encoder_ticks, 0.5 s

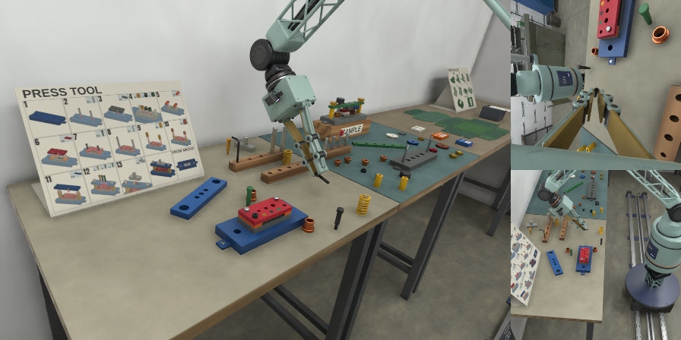R joints 21 46 93 4 84 -84, 612 -195 949, -61 30 -73, 64 -36 -68, 11. Torso joints 73. Base. Camera 491 623 1292, 31 -85 -42, -92 -38 10
2283,2569,3105,2092,3002,1090,11,73,0,0,2048

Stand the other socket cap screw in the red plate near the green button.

2225,2552,3108,2129,3000,660,0,73,0,0,2048
